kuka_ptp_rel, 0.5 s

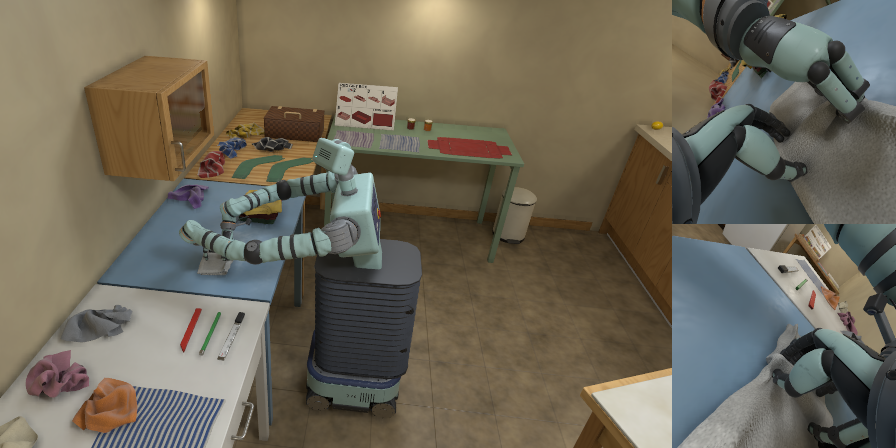R joints 85 22 -58 65 111 -72 -17, 571 92 15, 0 4 -100, 2 100 4, 6, tips 13 35 100, 18 52 103, 3 54 103. L joints 85 29 -45 40 127 -97 -44, 656 88 18, -1 -2 -100, 8 100 -2, 42, tips 13 -10 105, 18 -65 105, 4 -65 105. Torso joints 150. Base. Camera 13 1661 1227, 6 -84 -54, -99 -10 5

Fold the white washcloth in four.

R: PTP_REL {A1 -0.15, A2 -0.20, A3 -0.02, A4 -0.28, A5 -0.11, A6 0.12, A7 -0.26}
R: GRIP(0.0)
R: SET_thumb({thumb_x 0.8, thumb_y 5.0, thumb_z -1.9})
R: SET_index({index_x 0.0, index_y -5.6, index_z -2.7})
R: SET_middle({middle_x -0.3, middle_y -5.5, middle_z -1.8})
L: PTP_REL {A1 0.09, A2 -0.27, A3 0.02, A4 -0.59, A5 -0.04, A6 0.00, A7 -0.32}
L: GRIP(25.9)
L: SET_thumb({thumb_x 0.1, thumb_y -4.7, thumb_z 0.0})
L: SET_index({index_x 0.0, index_y 7.2, index_z 0.0})
L: SET_middle({middle_x 0.1, middle_y 7.4, middle_z 0.0})
